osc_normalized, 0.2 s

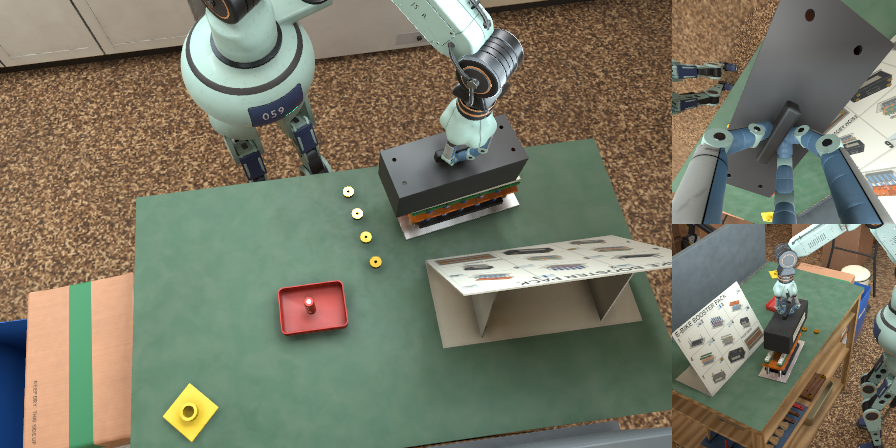R 517 194 236, 1 0 -100, 97 -24 1, 7, tips 0 -22 146, 6 3 146, -4 4 145. Base. Camera 850 -241 1097, -35 18 -92, 51 86 -3

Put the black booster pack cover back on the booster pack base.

[0.066, 0.145, 0.002, 0.000, 0.000, 0.000, 0.69, 0.000, 0.000, 0.000, 0.000, 0.000, 0.000, 0.000, 0.000, 0.000, 0.000, 0.000, 0.000]
